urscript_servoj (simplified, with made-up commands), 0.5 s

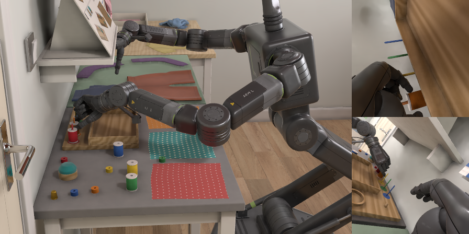R joints 80 54 -55 72 132 -57 -63, 641 -259 909, 27 50 -82, 39 72 57, 96, tips 15 -12 123, 21 106 124, 4 106 125, -13 107 122, -28 104 102. L joints 79 32 -62 76 63 -39 -61, 750 136 831, 79 13 -60, -16 99 0, 23, tips 15 -21 124, 15 -73 125, 7 -44 71, -10 -40 63, -22 -40 56. Torso joints 156. Base. Camera 580 1683 1478, -9 -92 -38, -99 10 0
right: servoj([1.3889, 0.9496, -0.9528, 1.2542, 2.2989, -1.0005, -1.0922])
right: rq_move(0)
right: set_thumb([0.015, -0.012, 0.123])
right: set_index([0.021, 0.106, 0.124])
right: set_middle([0.004, 0.106, 0.125])
right: set_ring([-0.013, 0.107, 0.122])
right: set_little([-0.028, 0.104, 0.102])
left: servoj([1.3761, 0.5592, -1.0748, 1.3259, 1.0971, -0.6733, -1.0615])
left: rq_move(195)
left: set_thumb([0.015, -0.021, 0.124])
left: set_index([0.015, -0.073, 0.125])
left: set_middle([0.007, -0.044, 0.071])
left: set_ring([-0.010, -0.040, 0.063])
left: set_little([-0.022, -0.040, 0.056])
set_torso([0.156])
set_base([0.000, 0.000, 0.0000])

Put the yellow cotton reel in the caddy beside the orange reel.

right: servoj([1.3887, 0.9504, -0.9528, 1.2555, 2.2989, -1.0000, -1.0918])
left: servoj([1.3781, 0.5860, -1.0671, 1.3988, 1.0623, -0.7068, -1.0006])
left: rq_move(194)
left: set_index([0.015, -0.072, 0.125])
left: set_middle([0.007, -0.044, 0.074])
left: set_ring([-0.010, -0.040, 0.066])
left: set_little([-0.021, -0.040, 0.059])
set_base([0.000, 0.000, 0.0003])
